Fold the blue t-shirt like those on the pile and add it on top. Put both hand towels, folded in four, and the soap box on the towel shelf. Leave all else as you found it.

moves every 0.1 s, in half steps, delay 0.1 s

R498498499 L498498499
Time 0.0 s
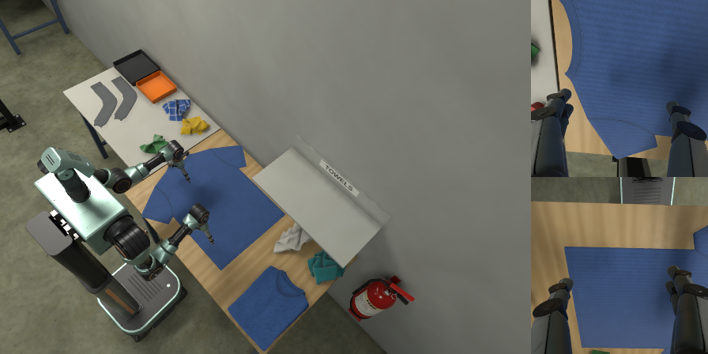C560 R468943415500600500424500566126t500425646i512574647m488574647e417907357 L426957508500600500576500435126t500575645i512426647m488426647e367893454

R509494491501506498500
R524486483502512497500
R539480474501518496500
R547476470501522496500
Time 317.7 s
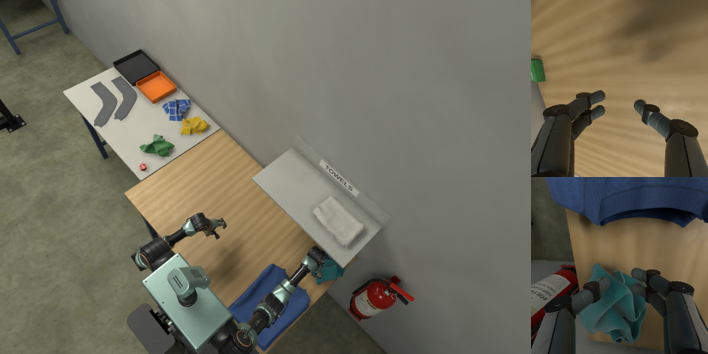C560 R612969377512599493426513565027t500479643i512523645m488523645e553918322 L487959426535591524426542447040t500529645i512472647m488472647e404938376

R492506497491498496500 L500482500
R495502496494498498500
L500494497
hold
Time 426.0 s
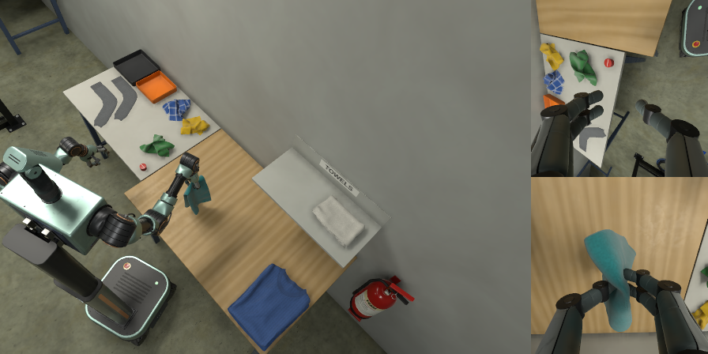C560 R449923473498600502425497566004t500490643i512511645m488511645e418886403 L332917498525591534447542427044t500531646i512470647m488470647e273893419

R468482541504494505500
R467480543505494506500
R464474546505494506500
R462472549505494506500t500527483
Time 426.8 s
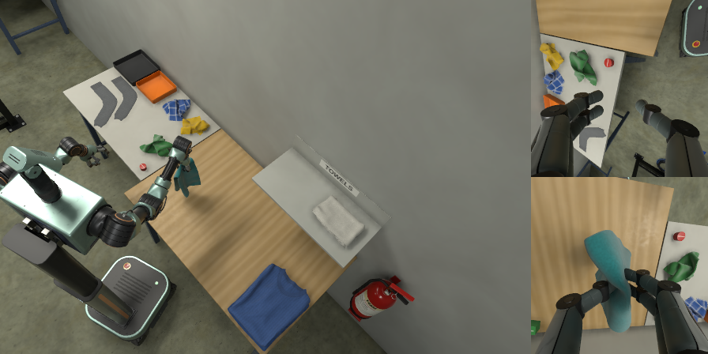C560 R434914492488599508421486559004t500490643i512511645m488511645e413877416 L332917498525591534447542427044t500531646i512470647m488470647e272893419

R457452556507492510500
R460450552509492509500
R463448547507492507500
R464446546507492507500
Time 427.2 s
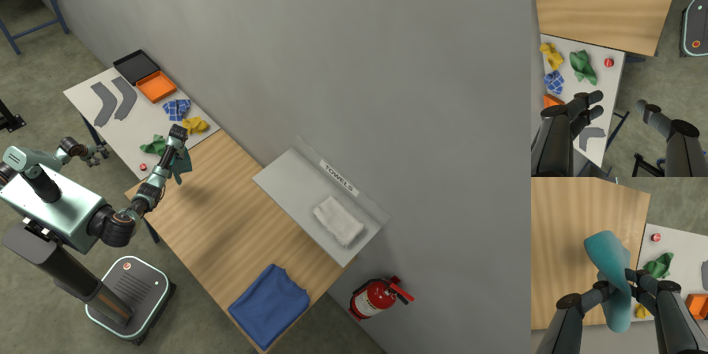C560 R425904504481598511419478554004t500491643i512511645m488511645e412868424 L332917498525591534447542427044t500531646i512470647m488470647e272893419

R467444543506492509500i500477488
R469440539506494509500
R473440537505494506500
R477442532505494506500
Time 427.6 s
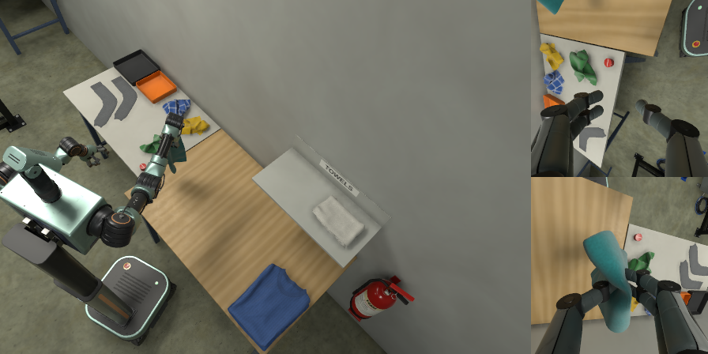C560 R417893514475596513417471549003t500491643i512511645m488511645e413857432 L332917498525591534447542427044t500531646i512470647m488470647e272893419

R477444528505494506500
R480446525505494506500
R482450522504496505500
R484450518505496504500
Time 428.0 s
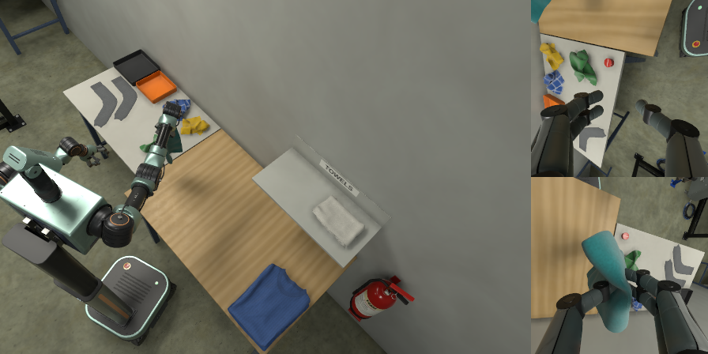C560 R412882521470594515417467544003t500491643i512511645m488511645e414847437 L332917498525591534447542427044t500531646i512470647m488470647e272893419

R485454514505496504500
R489458512502496504500
R494474505
R498488499502498501500
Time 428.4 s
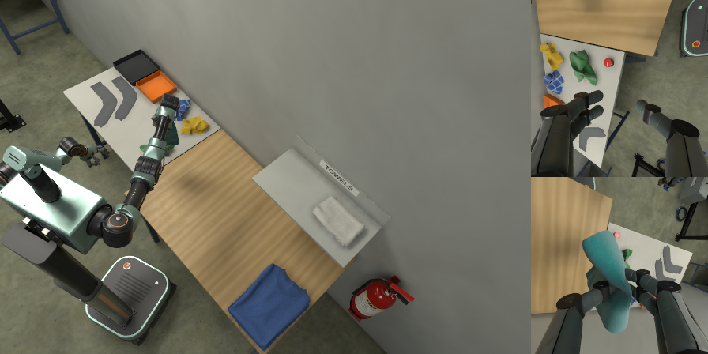C560 R409872526467593516417463541003t500491642i512511645m488511645e414837440 L331917498525591534447542427044t500531646i512470647m488470647e272893419

R501498496
hold
hold
hold
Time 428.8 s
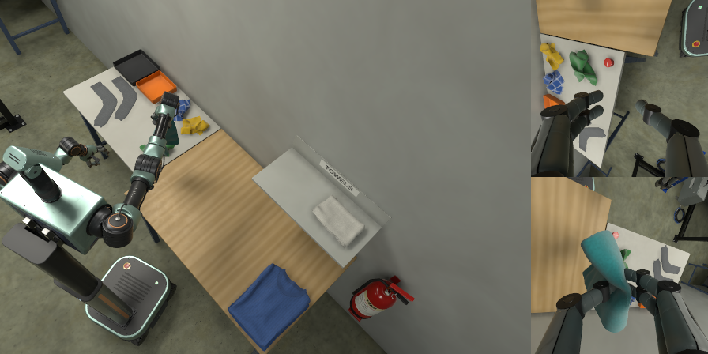C560 R408871526467593516417463541003t500491642i512511645m488511645e415836440 L332917498525591534447542427044t500531646i512470647m488470647e272893419

hold
R500498493
hold
hold
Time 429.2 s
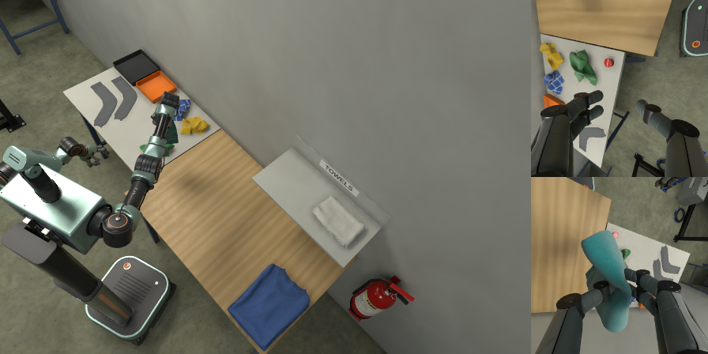C560 R409871526467593516417463541003t500491642i512511645m488511645e415836440 L331917498525591534447542427044t500531646i512470647m488470647e272893419

hold
R501496496
hold
B501499499
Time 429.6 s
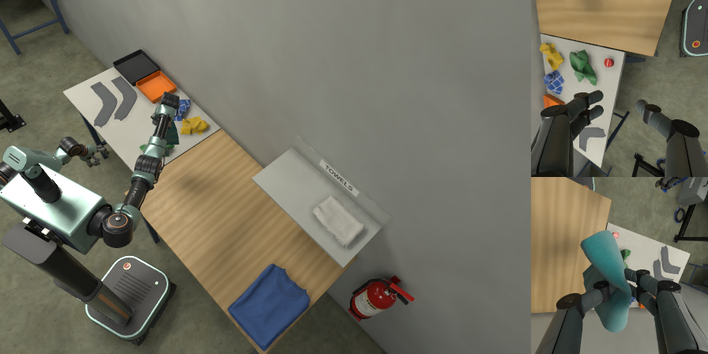C560 R409871526467593516417463541003t500491642i512511645m488511645e415837440 L332917498525591534447542427044t500531646i512470647m488470647e272893419

B506494496
B513487490
B521479484
B528472478
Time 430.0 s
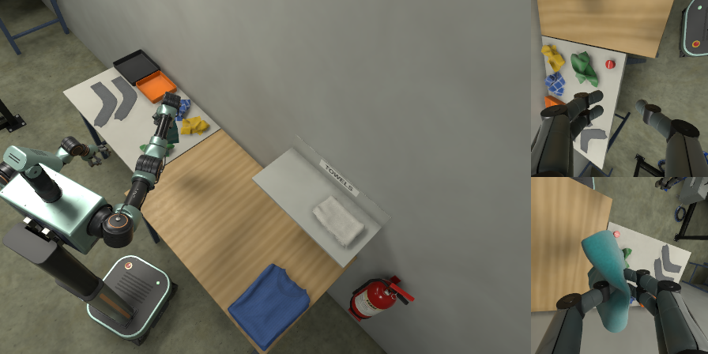C560 R412871526467593517417463542003t500491642i512511645m488511645e419836440 L335917499526591534446543427044t500531646i512470647m488470647e277893421

B534465474
B539459470
B544454466
B545453464
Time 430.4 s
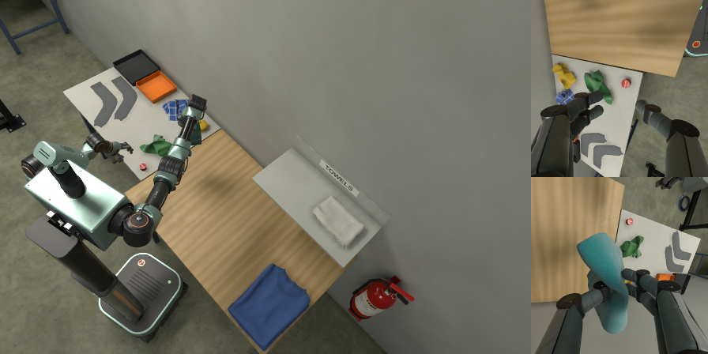C560 R444871527468593519420463548003t500491642i512511645m488512646e443836440 L365917506528591532441542431044t500531646i512470647m488470647e300894432

B547451463
L496498495 B547450462
B546452464
R500496493500502500500 B544454465
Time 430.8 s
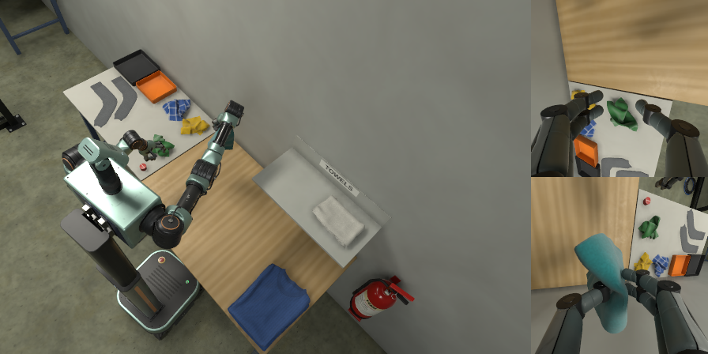C560 R487871523470593523426463556003t500491642i512511645m488512646e477837437 L406917511531591528433542438044t500531646i512470647m488470647e333893444

B540459469
B535464473
B529469477
B522477482
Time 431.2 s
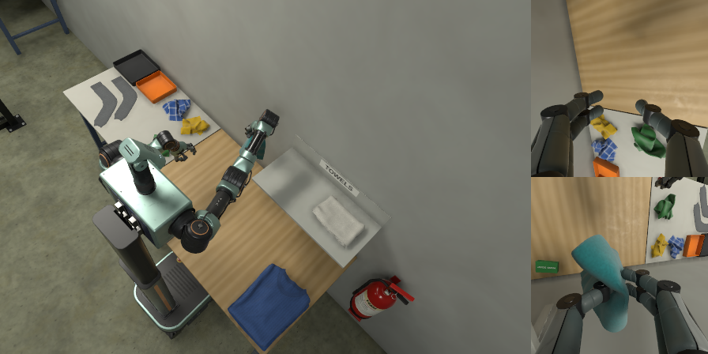C560 R526871516472593525432463563003t500491642i512511645m488512646e506837432 L444917511533591526428542445044t500531646i512470647m488470647e363893453

B515485488
B507493494
hold
hold
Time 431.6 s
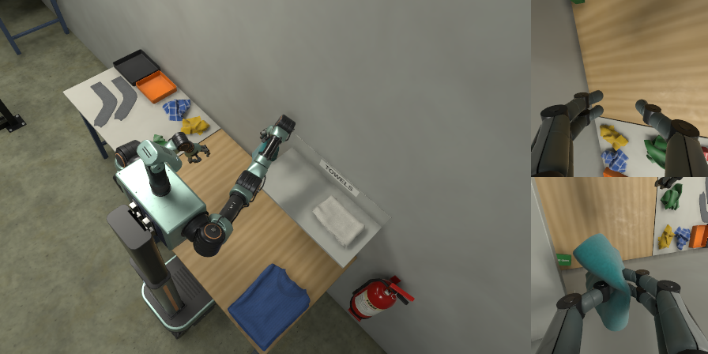C560 R541871512473593527435462566003t500491642i512510645m488512646e518837428 L459917510534591524426542448044t500531646i512470647m488470647e376893455

hold
hold
hold
hold
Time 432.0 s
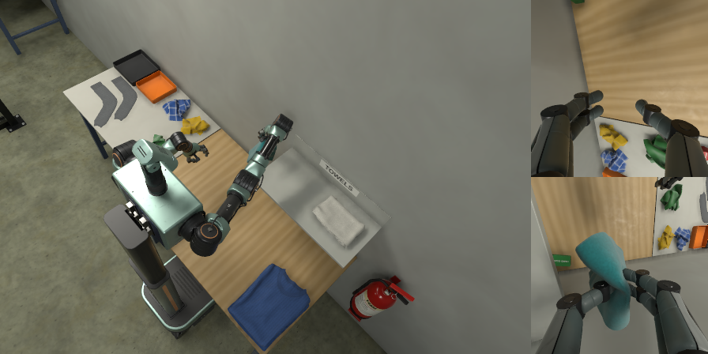C560 R539871512474593526434463566003t500491642i512510645m488512646e518837429 L457917511535591524426542448044t500531646i512470647m488470647e376893455

hold
hold
hold
hold
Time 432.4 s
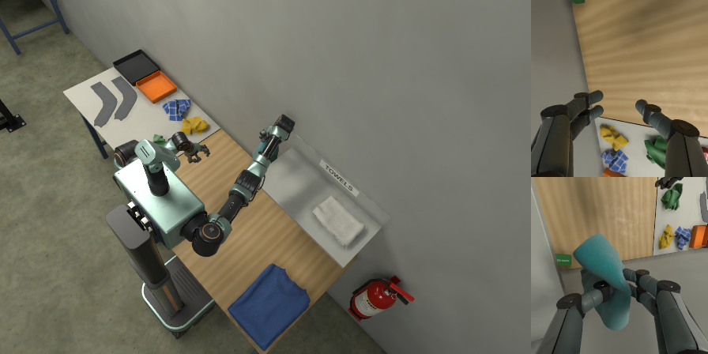C560 R540871512474593526435463566003t500491642i512510645m488512646e518837428 L458917511534591524426542448044t500531646i512470647m488470647e376893455

hold
hold
hold
hold
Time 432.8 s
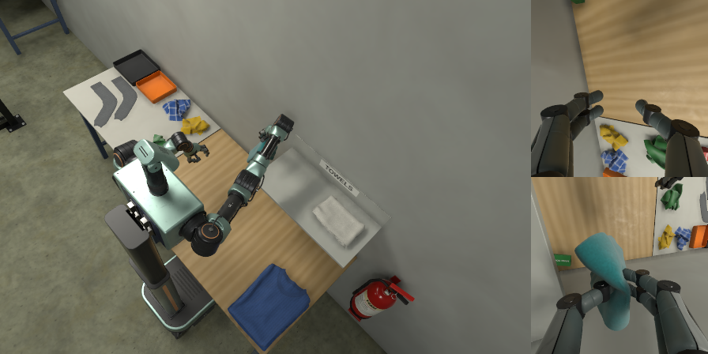C560 R540871512474593526435463566003t500491642i512510645m488512646e518837429 L458917511534591524426542448044t500531646i512470647m488470647e376893455

hold
hold
R499498494
hold
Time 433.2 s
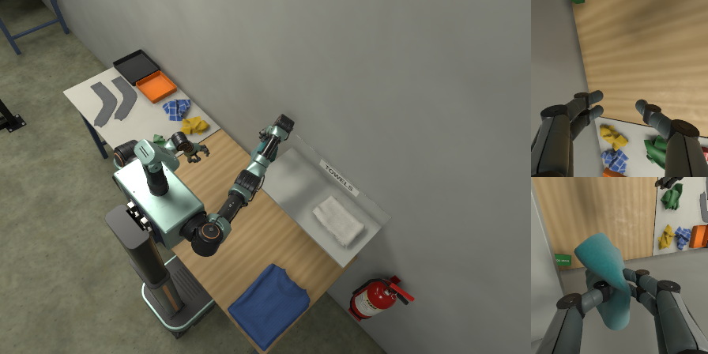C560 R540871512474593526435463566003t500491642i512510645m488512646e518837428 L458917511534591524426542448044t500531646i512470647m488470647e376893455

hold
hold
hold
hold
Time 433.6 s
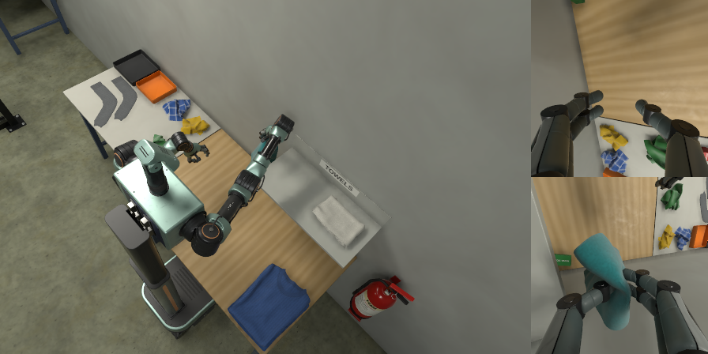C560 R540871512474593526435463566003t500491642i512510645m488512646e518837428 L458917511534591524426542448044t500531646i512470647m488470647e376893455

hold
hold
hold
hold
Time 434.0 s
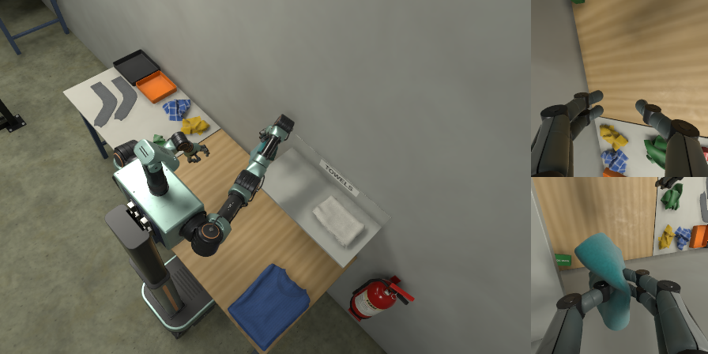C560 R540871512474593526435463566003t500491642i512510645m488512646e518837428 L458917511534591524426542448044t500531646i512470647m488470647e376893455

hold
hold
hold
hold
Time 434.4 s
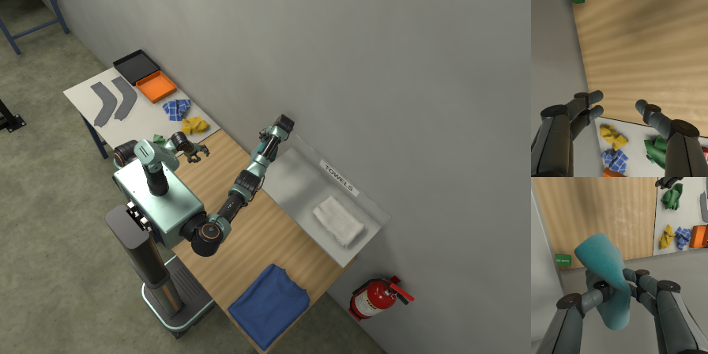C560 R540871512474593526435463566003t500491642i512510645m488512646e518837428 L458917511534591524426542448044t500531646i512470647m488470647e376893455

hold
hold
hold
hold
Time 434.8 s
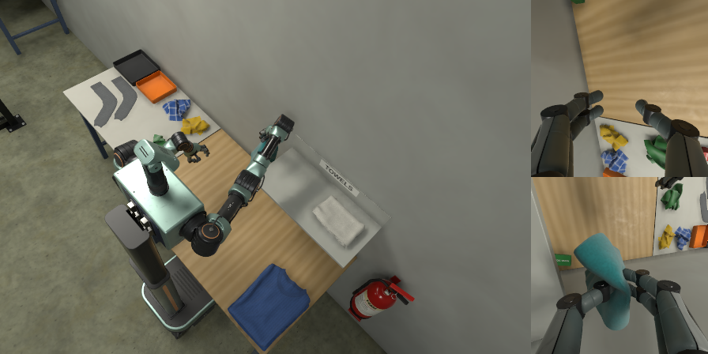C560 R540871512474593526435463566003t500491642i512510645m488512646e518837428 L458917511534591524426542448044t500531646i512470647m488470647e376893455

hold
hold
hold
hold
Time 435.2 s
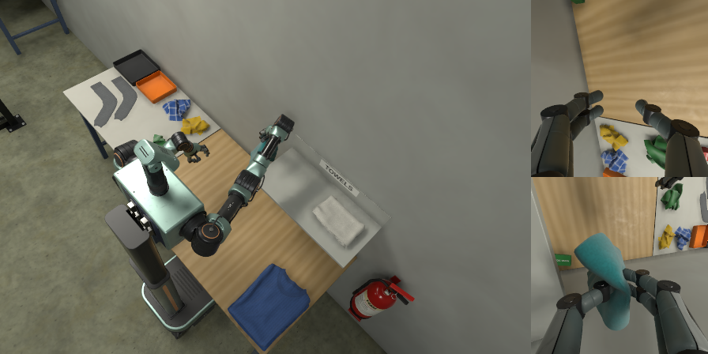C560 R540871512474593526435463566003t500491642i512510645m488512646e518837428 L458917511534591524426542448044t500531646i512470647m488470647e376893455

hold
hold
hold
hold
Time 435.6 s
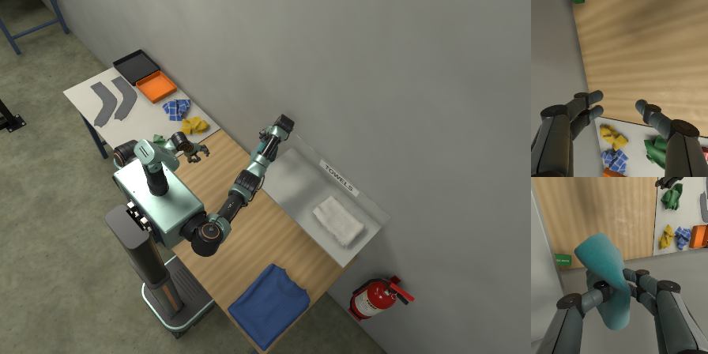C560 R540871512474593526435463566003t500491642i512510645m488512646e518837428 L458917511534591524426542448044t500531646i512470647m488470647e376893455

hold
hold
hold
hold
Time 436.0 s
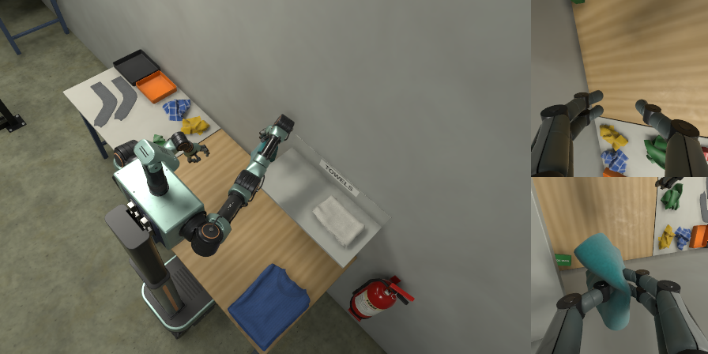C560 R540871512474593526435463566003t500491642i512510645m488512646e518837428 L458917511534591524426542448044t500531646i512470647m488470647e376893455

hold
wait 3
R508496486
R516496477502500501500
R523498472
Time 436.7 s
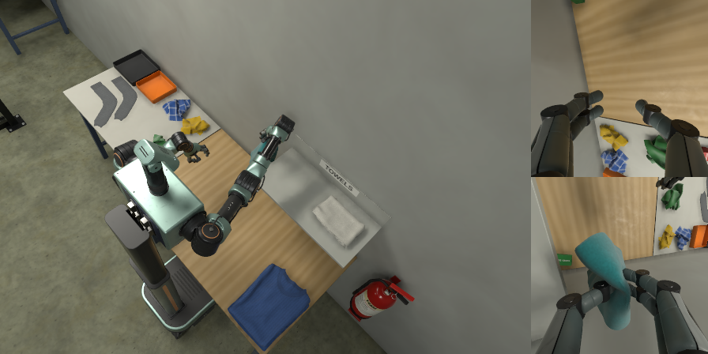C560 R542871510474593527435462566003t500491642i512510645m488512646e519838428 L458917511535591524426542448044t500531646i512470647m488470647e376893455

R524500470502500501500
R525498469502500501500
R523498468
R526498467502500501500
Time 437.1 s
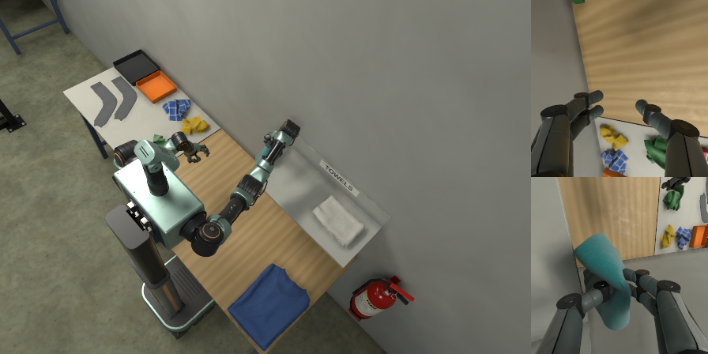C560 R547871505473592528435461565003t500491642i512510645m488512646e521841426 L458917511534591524426542448044t500531646i512470647m488470647e376893455

R527498465502500504500
R532500462
R535500459502500501500
R536498457503500502500
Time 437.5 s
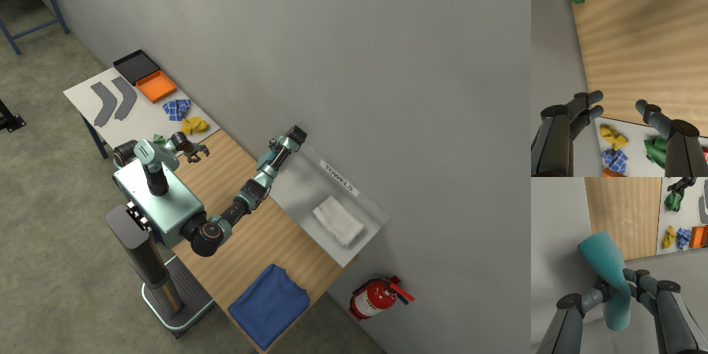C560 R553872499471591528435459565003t500491642i512511645m488512646e525845422 L458917511534591524426542448044t500531646i512470647m488470647e376893455

R537500455
R540502455504500505500
R541502453505500504500
R543504450505502504500
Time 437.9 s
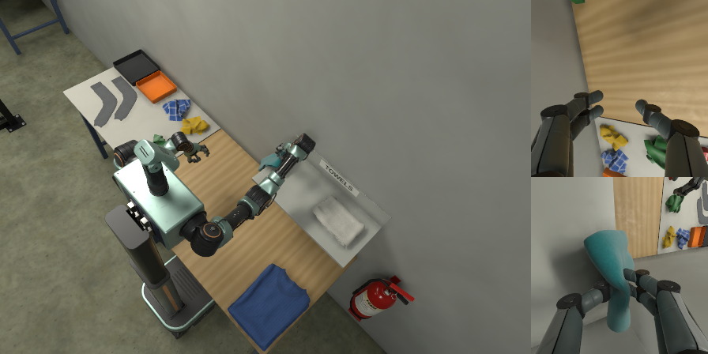C560 R562872490469590531436456563002t500491642i512511645m488512646e530848417 L458917511534591524426542448044t500531646i512470647m488470647e376893455

R542508452504502505500
R541510453505500506500
R541508453506500505500m500476488
R540508452505500504500
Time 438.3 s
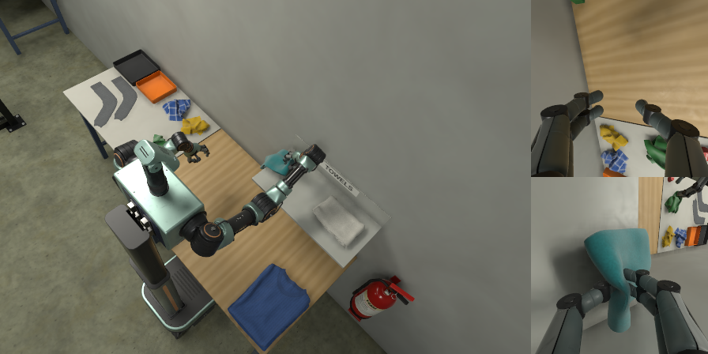C560 R571874481466587534438452562002t500492642i512511645m488512646e536850410 L458917510534591524426542448044t500531646i512470647m488470647e376893455

R537508455505500504500
R535508459504500505500
R534506460
R532504462503500502500
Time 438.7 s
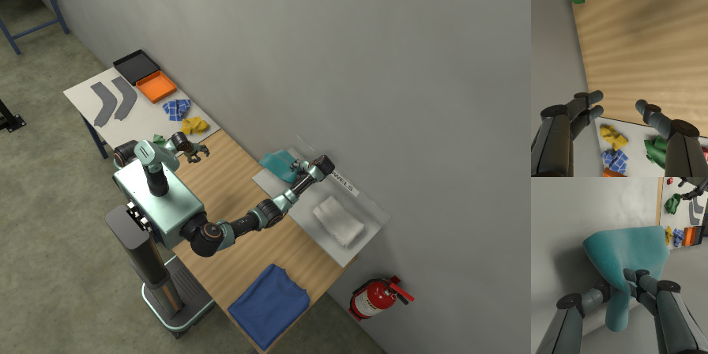C560 R579876472463585537440448560002t500492642i512511645m488512646e542851403 L458917510534591524426542448044t500531646i512470647m488470647e376893455

R529504467503500502500
R525504469503500502500
R524504470503500502500
R523504472503500502500
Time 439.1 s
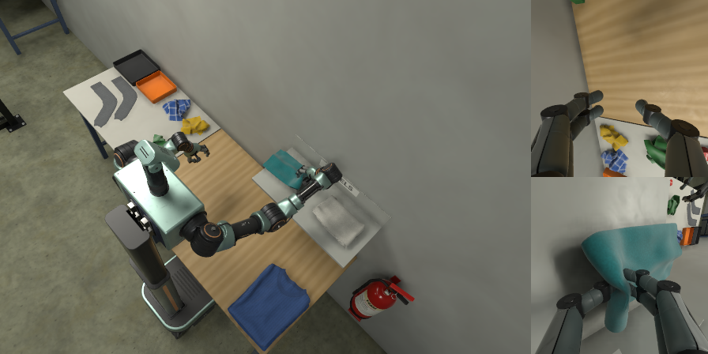C560 R586877466461584539441445559002t500492642i512511645m488512646e546849398 L458917510534591524426542448044t500531646i512470647m488470647e376893455

R523502472
R520502475502500501500
R516502477503500502500
R509500484
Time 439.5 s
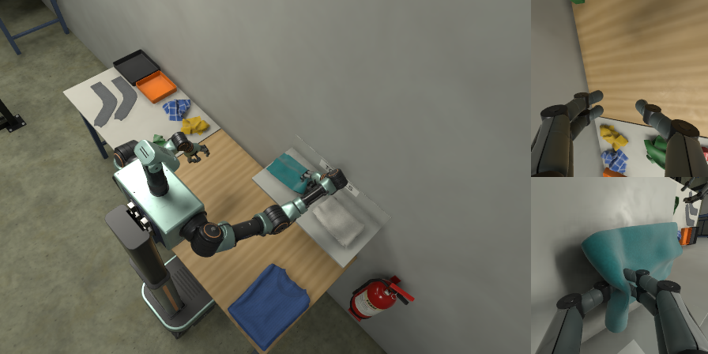C560 R591878461460582540442443558002t500492642i512511645m488512646e549847395 L458917510534591524426542448044t500531646i512470647m488470647e376893455

hold
hold
R496498499
hold
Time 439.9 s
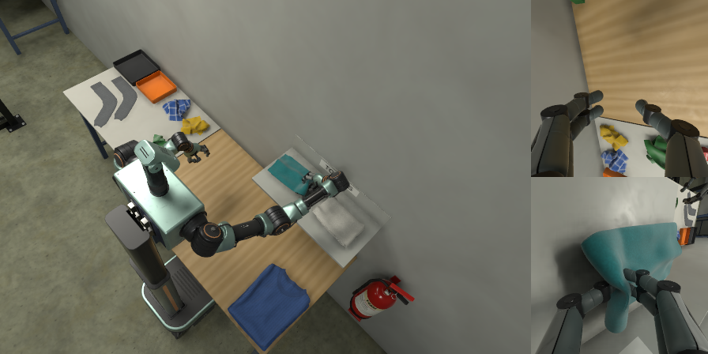C560 R592879460459582541442443558002t500492642i512511645m488512646e550847393 L458917510534591524426542448044t500531646i512470647m488470647e376893455

hold
R496498499
hold
hold
hold
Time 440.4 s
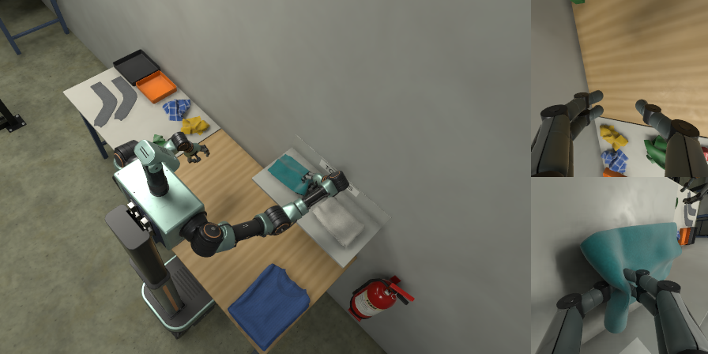C560 R592879460459582541442443558002t500492642i512511645m488512646e550847394 L458917510534591524426542448044t500531646i512470647m488470647e376893455

R502502494
R507506490
R510508490500502500500
R510508490
R511508488
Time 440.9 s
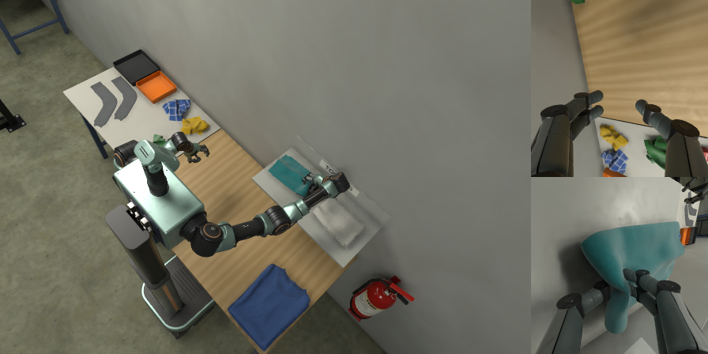C560 R593880459459582541442443558002t500492642i512511645m488512646e550846393 L458917510534591524426542448044t500531646i512470647m488470647e376893455

R510506490
R506504492
hold
hold
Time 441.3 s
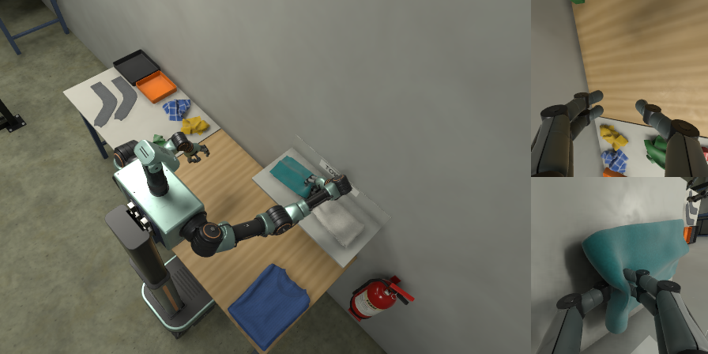C560 R596882457459582541442442558002t500492642i512511645m488512646e551844393 L458917510534591524426542448044t500531646i512470647m488470647e376893455

hold
R496498499t500522487i500480490m500479489
R494496501t500510495i500490495m500489495
R493494503t500493502i500504500m500503500
R492494504t500489503i500507501m500506501
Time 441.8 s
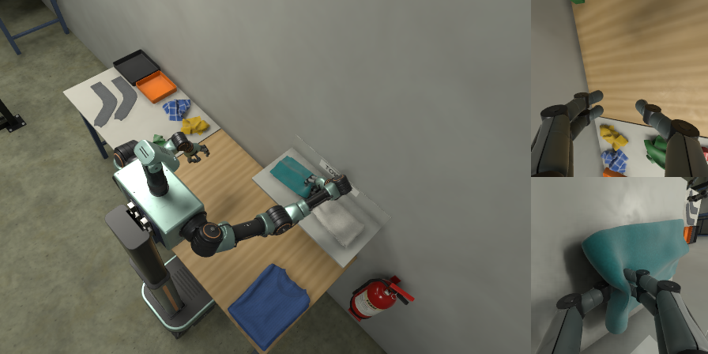C560 R596882458460582541442443558003t500492642i512511646m488512646e551844393 L458917510534591524426542448044t500531646i512470647m488470647e376893455

R490494503t500483503i500512501m500511500
R492494501t500488502i500508501m500508500
R492494501t500487501i500508500m500508500
R493494503t500496500i500504500m500504500
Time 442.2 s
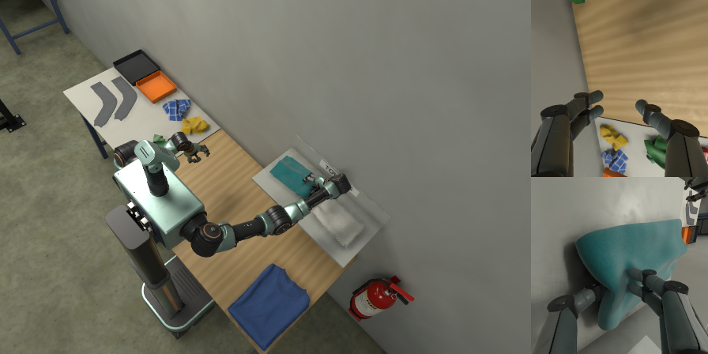C560 R595881458460582541442443558027t500477645i512521647m488521646e551845393 L458917510534591524426542448044t500531646i512470647m488470647e376893455

R494496501t500499500
R496496499t500502500
Rt500502500
hold
R498498496t500498500i500503500m500503500
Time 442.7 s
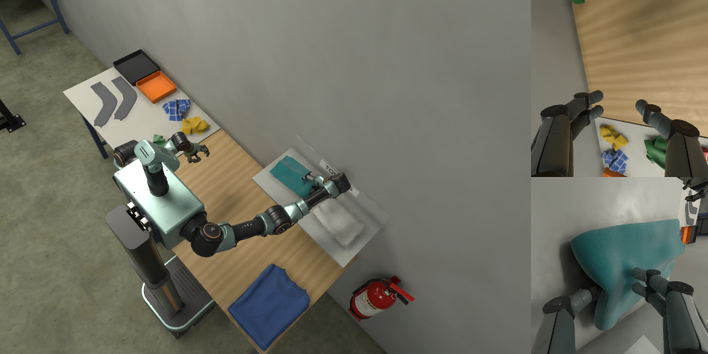C560 R594880459460582541442443558035t500473646i512525647m488525646e551845393 L458917510534591524426542448044t500531646i512470647m488470647e376893455

R504498491
R512496484
R514494481
R514492481t500496500i500504500m500504500
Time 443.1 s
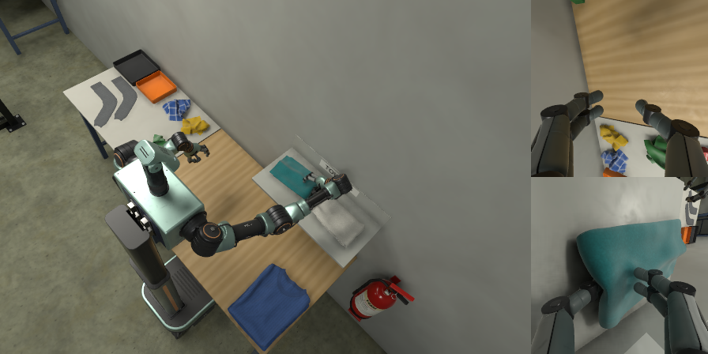C560 R596880457460582541442443558039t500471646i512528647m488528646e551844393 L458917510534591524426542448044t500531646i512470647m488470647e376893455

R511492481t500495500i500505500m500505500
R510488483
R508478481i500503500
R507468480t500496500i500504500m500504500
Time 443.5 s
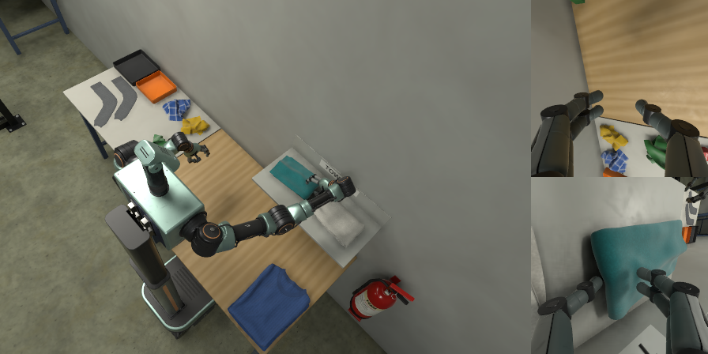C560 R599878454460582541442443558048t500467646i512532647m488532646e553841392 L458917510534591524426542448044t500531646i512470647m488470647e376893455

R501464481501500498500t500488500i500512500m500512500
R496464485502502497500t500485500i500515500m500515500
R488464486505504496500
R484466488507506493500
